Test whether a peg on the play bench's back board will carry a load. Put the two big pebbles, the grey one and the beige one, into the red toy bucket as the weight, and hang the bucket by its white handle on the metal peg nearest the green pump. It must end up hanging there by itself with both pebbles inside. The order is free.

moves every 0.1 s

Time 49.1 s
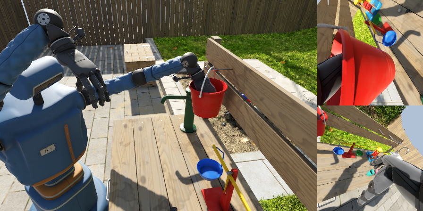C534 R446577385500600500581500442096t517487622i529606623m506607625r482607621e370578374 L555626450536588531457486589018t517477608i526432608m506455563r486457556e472612493

Lt500505500i500494500m500501503r500501503
Lm500502507r500501505
Li500496500m500501508r500501505
Lm500501507r500501505
L498497500500502499500i500499501m500499505r500501505
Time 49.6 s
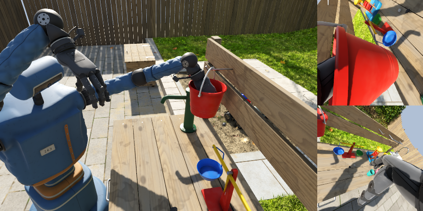C534 R446577385500600500581500442096t517487622i529606623m506607625r482607621e370578374 L556626450536588531457486589023t517481607i526426608m506457572r487458563e472612493

L498494499500505497500r500501504
L497491499500509494500r500501503
L497488499500513492500m500500501
L497487499500515491500e500500512
L497487498500516491500
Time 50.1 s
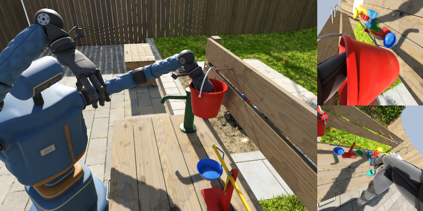C534 R446577385500600500581500442096t517487622i529606623m506607625r482607621e370578374 L556621449551583523473489596025t517482607i526426609m506456574r487460566e473613500

L498487499500516491500
L498487499500516491500
L498487499500516490500
L498487499500516490500
L498487499500516491500
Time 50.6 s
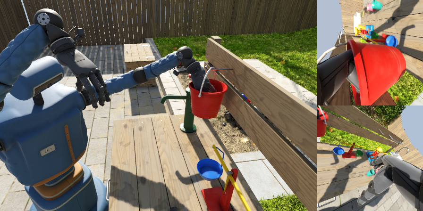C534 R446577385500600500581500442096t517487622i529606624m506607625r482607621e370578374 L557614447571571503505491599025t517482607i526426609m506456575r487460566e473615505

L498487499500515491500
L499487499500515491500
L499487499500516491500
L498487499500515491500
L496486501500514492500
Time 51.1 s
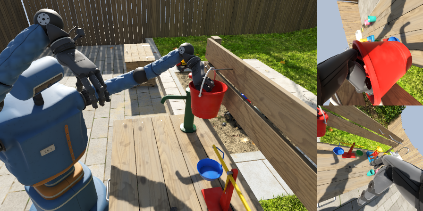C534 R446577385500600500581500442096t517487622i529606623m506607625r482607621e370578374 L557608446579559483529489595025t517482607i526426609m506456575r487460566e473615505

L492484505500511493500
L483480511500506496500
L476477516
L473476517e494494518
L471477515e494494518
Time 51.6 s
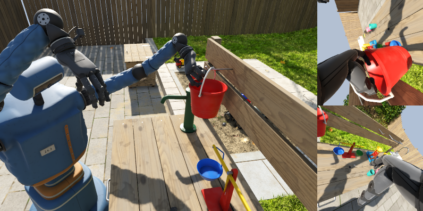C534 R446577385500600500581500442096t517487622i529606624m506607625r482607621e370578375 L547596453580554474539486591025t517482607i526426609m506456575r487460566e471613513

L468478512501500500500e494497516
L463478506e494497515
L457480499
L457482495
R498499499 L466486495
